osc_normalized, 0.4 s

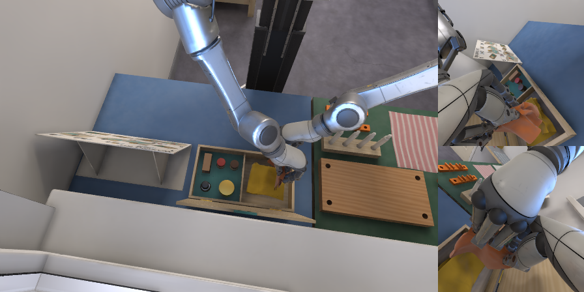R 667 28 194, 20 1 -98, -2 100 1, 1, tips 16 38 135, 25 53 135, 7 56 137, -11 51 132. L 589 27 194, 21 1 -98, -2 100 0, 1, tips 16 -37 135, 26 -53 135, 6 -56 136, -11 -52 132. Base. Camera 941 -139 926, -41 -6 -91, -15 99 1

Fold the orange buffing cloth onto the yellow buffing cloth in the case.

[0.031, 0.339, -0.213, 0.059, -0.001, 0.017, 1.00, 0.000, 0.000, 0.000, 0.000, 0.000, 0.000, 0.000, 0.000, 0.000, 0.000, 0.000, 0.000, 0.030, 0.336, -0.213, 0.071, -0.017, 0.019, 1.00, 0.000, 0.000, 0.000, 0.000, 0.000, 0.000, 0.000, 0.000, 0.000, 0.000, 0.000, 0.000, 0.000, 0.000, 0.000]
